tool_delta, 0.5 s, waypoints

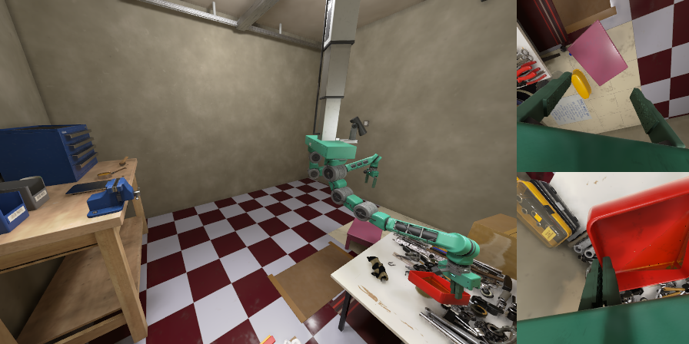R 845 747 526, 9 98 -19, -12 20 97, 4. L 1049 626 1501, 0 100 0, 3 0 100, 104. Base. Camera 928, 0 32 95, 100 0 0

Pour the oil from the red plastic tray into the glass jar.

R500500500498499500496 L500500500 B500500500
